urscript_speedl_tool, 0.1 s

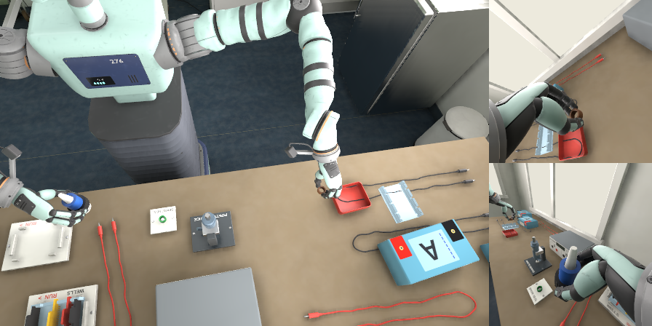R -374 628 212, 50 78 36, 59 0 -81, 37, tips 12 14 105, 18 63 106, 3 64 106. L 231 694 280, -1 100 0, -54 0 84, 15, tips 13 -24 104, 18 -52 105, 3 -51 105. Base. Camera 875, 2 89 46, 100 -3 0

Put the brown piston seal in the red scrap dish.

speedl(in_tool([0.003, 0.001, 0.002, 0.00, 0.00, 0.00]), a=5) # right
rq_move(186) # right
set_thumb([0.000, 0.000, 0.000]) # right
set_index([0.000, 0.000, 0.000]) # right
set_middle([0.000, 0.000, 0.000]) # right
speedl(in_tool([-0.220, -0.092, 0.032, -0.02, 0.04, -0.34]), a=5) # left
rq_move(254) # left
set_thumb([0.000, 0.000, 0.000]) # left
set_index([0.000, 0.000, 0.000]) # left
set_middle([0.000, 0.000, 0.000]) # left
set_base([0.000, 0.000, 0.00])
